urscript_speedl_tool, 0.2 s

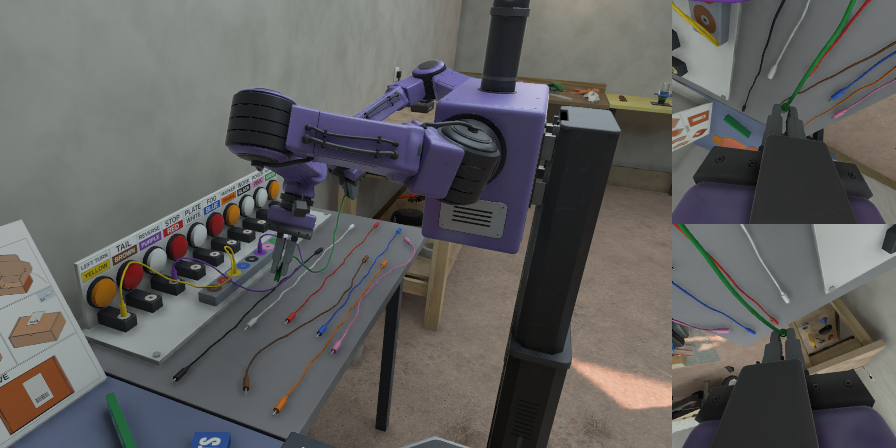R 63 493 1371, 19 86 47, -75 -18 63, 9. L -96 505 931, -21 91 -34, 98 19 -9, 10. Base. Camera 634, 2 40 92, 100 -4 0

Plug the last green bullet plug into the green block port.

speedl(in_tool([-0.026, 0.183, -0.053, 0.09, 0.55, 0.38]), a=5) # right
rq_move(255) # right
speedl(in_tool([0.181, 0.030, -0.155, -0.06, 0.56, -0.40]), a=5) # left
rq_move(255) # left
set_base([0.000, 0.000, 0.00])
